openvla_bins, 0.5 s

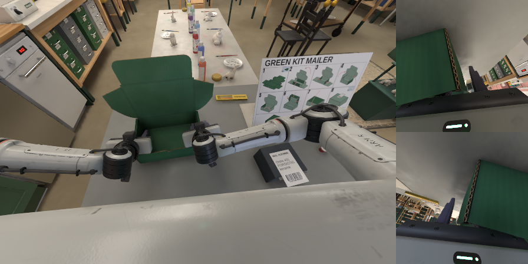R 6 -32 596, -5 -31 95, -97 23 2, 45. L -252 7 571, -21 -28 94, -98 5 -20, 44. Base. Head -5 57. Camera 511, 0 -54 -84

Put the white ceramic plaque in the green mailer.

125 125 115 120 122 141 89 132 124 117 124 136 116 87 128 128 128 128 128
